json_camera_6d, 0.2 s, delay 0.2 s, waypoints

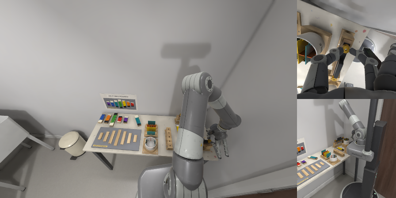R 502 328 797, 0 74 67, 22 66 -72, 16, tips 0 -21 176, 30 125 157, 0 19 178, -30 125 157. Base. Camera 923, 0 -74 -67
{"arm": {"position": [0.502, 0.328, 0.797], "rotation": [0.976, -0.147, 0.160, 0.217, 0.657, -0.722], "gripper": 0.016, "thumb": [0.000, -0.021, 0.176], "index": [0.030, 0.125, 0.157], "middle": [0.000, 0.019, 0.178], "ring": [-0.030, 0.125, 0.157]}, "base": [0.000, 0.000, 0.000]}

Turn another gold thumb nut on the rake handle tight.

{"arm": {"position": [0.500, 0.331, 0.800], "rotation": [0.771, 0.426, -0.473, -0.637, 0.516, -0.573], "gripper": 0.016, "thumb": [0.000, -0.021, 0.177], "index": [0.030, 0.126, 0.156], "middle": [0.000, 0.018, 0.178], "ring": [-0.030, 0.125, 0.157]}, "base": [0.000, 0.000, 0.000]}
